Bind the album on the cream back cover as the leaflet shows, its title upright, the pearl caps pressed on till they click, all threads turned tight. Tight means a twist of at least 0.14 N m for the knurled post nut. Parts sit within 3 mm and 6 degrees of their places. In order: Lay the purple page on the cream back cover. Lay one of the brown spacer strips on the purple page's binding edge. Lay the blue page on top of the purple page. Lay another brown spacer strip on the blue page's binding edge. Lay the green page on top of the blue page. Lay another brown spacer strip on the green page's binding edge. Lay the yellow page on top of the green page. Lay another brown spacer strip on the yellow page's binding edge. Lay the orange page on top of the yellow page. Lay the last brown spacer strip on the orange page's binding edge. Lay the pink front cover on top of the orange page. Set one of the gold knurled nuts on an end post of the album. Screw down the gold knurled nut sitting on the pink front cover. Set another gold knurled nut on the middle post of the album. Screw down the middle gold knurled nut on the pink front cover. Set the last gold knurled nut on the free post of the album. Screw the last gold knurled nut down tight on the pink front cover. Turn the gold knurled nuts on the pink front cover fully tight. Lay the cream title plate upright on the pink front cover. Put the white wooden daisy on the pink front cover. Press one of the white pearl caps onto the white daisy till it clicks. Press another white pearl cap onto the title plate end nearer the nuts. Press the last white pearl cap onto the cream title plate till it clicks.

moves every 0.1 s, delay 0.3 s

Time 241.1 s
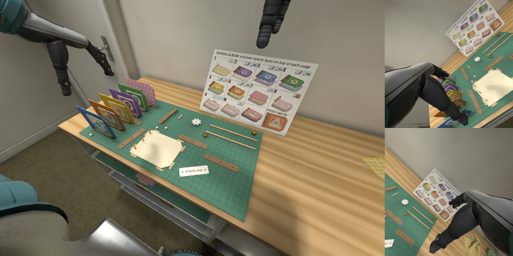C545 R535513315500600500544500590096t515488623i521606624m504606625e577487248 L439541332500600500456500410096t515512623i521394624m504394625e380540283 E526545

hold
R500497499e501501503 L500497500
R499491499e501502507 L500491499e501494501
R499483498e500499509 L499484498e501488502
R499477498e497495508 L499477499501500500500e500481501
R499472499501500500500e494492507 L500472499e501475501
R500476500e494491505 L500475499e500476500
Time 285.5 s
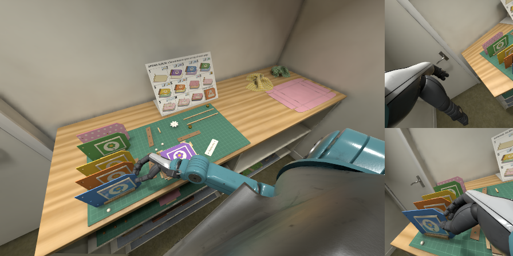C547 R455620299420542458453498588014t515532624i521561625m504561625e574613275 L375541226500600500560500420096t515512623i521394624m504394625e393539151 E463547

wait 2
Rt500505500i500497500m500496500
hold
Rt500505500i500497500m500496500
Rt500505500i500496500m500495500
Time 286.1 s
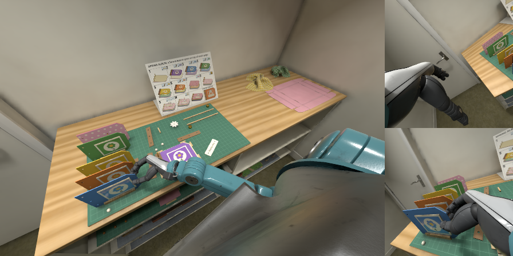C547 R453620299419542458453498588014t515532624i521561625m504561625e571613274 L375541226500600500560500420096t515512623i521394624m504394625e393539151 E463547

Rt500504500
Rt500505500i500496500m500495500
Rt500501500i500496500m499500500
Ri500496500m500500499
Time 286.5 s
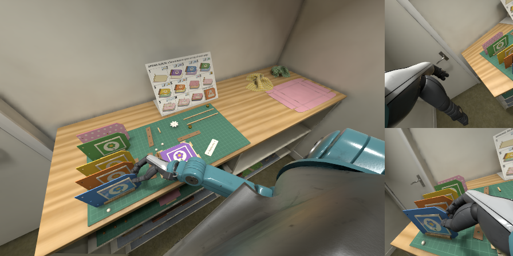C547 R453620299420542458453498588003t515538624i521557625m504556625e571613274 L375541226500600500560500420096t515512623i521394624m504394625e393539151 E463547

Rt501508497i500497498m500497498
Rt502522491i499489495m501492497
Rt504533483i498482490m501488494
Rt505535481i498479489m501487494
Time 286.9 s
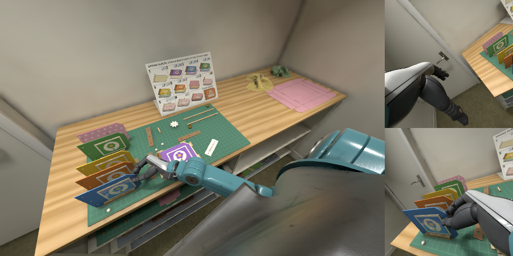C547 R453620299419542458453498588000t515539625i521554626m504555625e572613274 L375541226500600500560500420096t515512623i521394624m504394625e393539151 E463547

R501494500
R503483501e502499507
R512477507e510496513
R527478515498500498500m500487493e524489519
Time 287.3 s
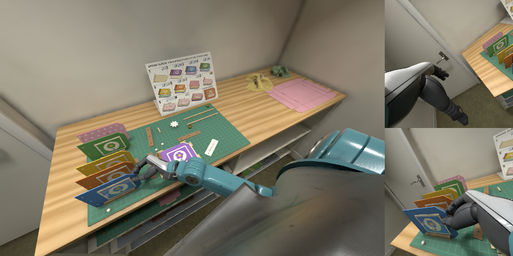C547 R453620299420542458453498588000t516542624i523553625m505553625e572613274 L375541226500600500560500420096t515512623i521394624m504394625e393539151 E463547

R539482522496500497500e536481523
R544484525495500498500
R546485525495500498500
R546486525495500497500
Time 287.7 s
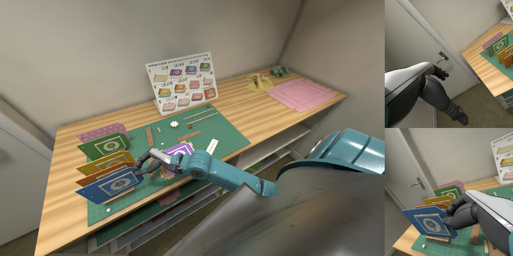C547 R457613301420542458453498588000t516542624i522553625m505553625e577611279 L376541226500600500560500420096t515512623i521394624m504394625e393538151 E463547

R542488524493500496500
R536491524490500494500
R527495522488501493500
R519499519486501492500
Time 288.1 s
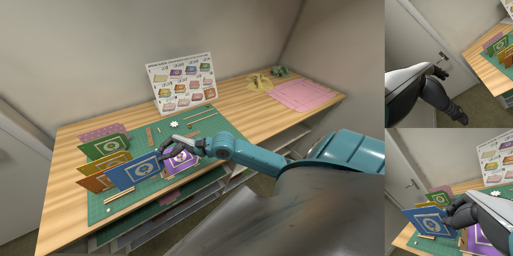C547 R479606312422543455453508588000t516542624i522553625m507553625e596598289 L375542226500600500560500420096t515512623i521394624m504394625e393539150 E463547

R513502516484501490500
R509504515484501490500
R506505514484501490500
R505505513485501490500
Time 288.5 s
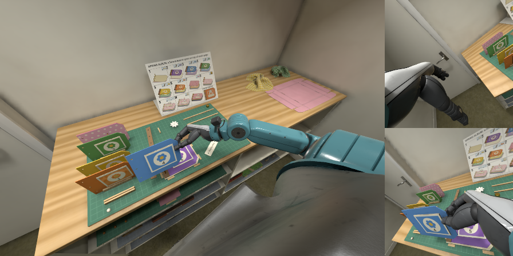C547 R491604321425542448456527586000t516542624i522553625m507553625e606581299 L375542226500600500560500420096t515512623i521394624m504394625e393539151 E463547

R504506513485501490500
R504507512484501490500
R503508512484501490500
R503508512484501490500m498486492
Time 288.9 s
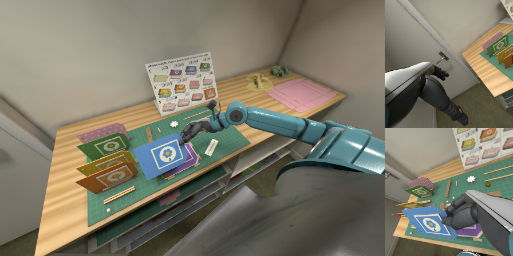C547 R494605327431540440463553577000t516542624i522553625m507553625e604576307 L375542226500600500560500420096t515512623i521394624m504394625e393539150 E463547

R504509512485501490500
R504509512485501490500
R504510512484501490500m503490494
R504511512484501490500
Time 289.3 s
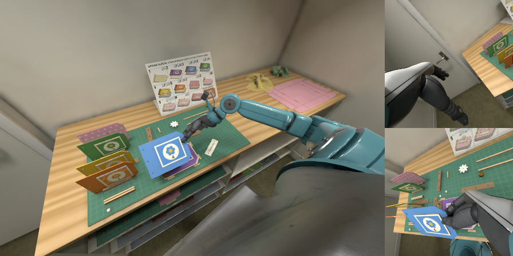C547 R496608331435535433472572564000t516542624i522553625m507553625e598577313 L375542226500600500560500420096t515512623i521394624m504394625e393539151 E463547

R503513511485501490500
R503514511485501490500m500488494
R504515511484501490500
R504516512484502490500
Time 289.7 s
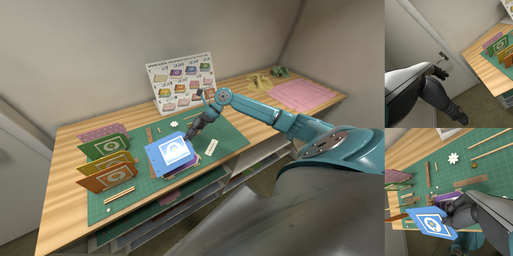C547 R498612337439526426487589543000t516542624i522553625m505552625e590580317 L375542226500600500560500420096t515512623i521394624m504394625e393539151 E463547

R504516511485501490500
R503515511486501491500
R502511508490501493500
hold
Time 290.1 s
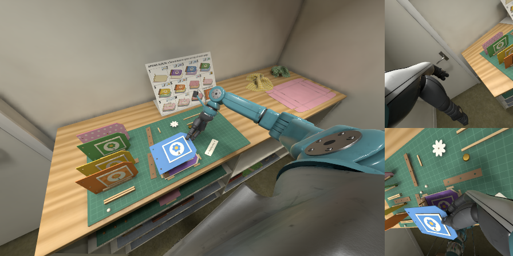C547 R500618342440517422501598520000t516542624i522553625m506552625e580582322 L375542226500600500560500420096t515512623i521394624m504394625e393539151 E463547

R501501500499500499500t505533482m499487493
hold
hold
Rm503489494
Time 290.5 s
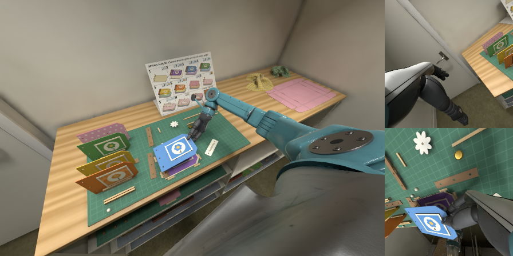C548 R501623345441511420511599506000t516542624i522553625m506552625e572583324 L375542226500600500560500420096t515512623i521394624m504394625e393539150 E463547

hold
hold
Rt503534481
Rt502534481m497489493
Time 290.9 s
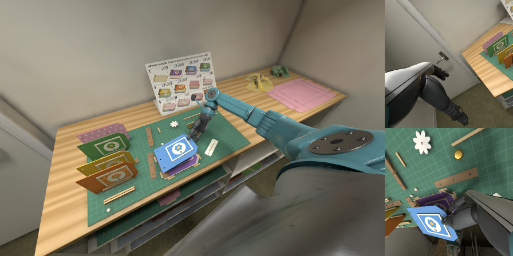C547 R501623345441511420511599505000t516542624i522553625m504551625e572583324 L375542226500600500560500420096t515512623i521394624m504394625e393539150 E463547

Rt501534481i497480490
hold
hold
hold
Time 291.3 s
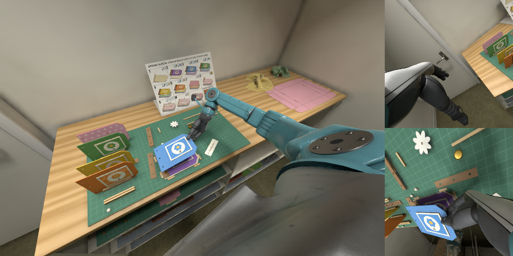C547 R501623345441511420511599505000t518542624i522553625m509551625e572583324 L375542226500600500560500420096t515512623i521394624m504394625e393539151 E463547

R500504500501499503500
R500508500503498505500
R500509499503498506500
R500508499503499506500
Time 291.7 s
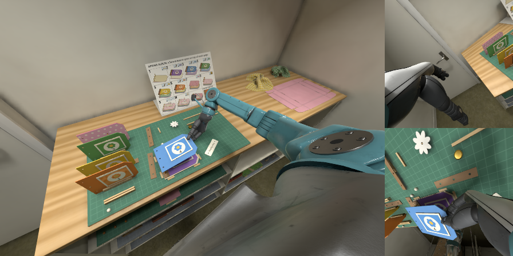C547 R501623345441511420511599505000t517542624i522553625m509552625e572583324 L375542226500600500560500420096t515512623i521394624m504394625e393539151 E463547

R500506499502499504500
R500502500
hold
hold
